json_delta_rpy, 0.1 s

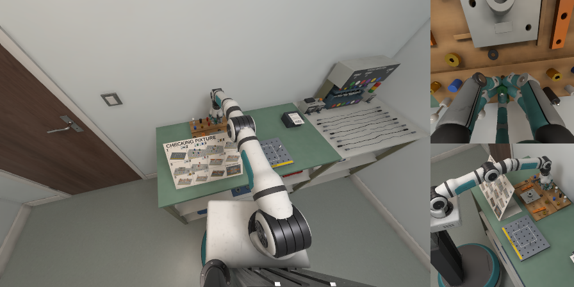R 804 183 64, 7 2 -100, 72 69 6, 14, tips 0 -15 146, 14 -5 145, 9 12 145, -9 12 145, -14 -5 145. Base. Camera 18 189 860, 59 0 -81, 0 -100 0

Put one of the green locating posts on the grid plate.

{"arm": {"position": {"x": -7.5, "y": -10.9, "z": 6.2}, "rotation": {"roll": 0.0, "pitch": 0.2, "yaw": -1.3}, "grip": 0.00, "index": {"index_x": -0.5, "index_y": 0.1, "index_z": -1.0}, "middle": {"middle_x": -0.6, "middle_y": -0.5, "middle_z": -1.0}, "ring": {"ring_x": 0.5, "ring_y": -0.5, "ring_z": -1.0}, "little": {"little_x": 1.0, "little_y": 0.5, "little_z": -1.0}}}
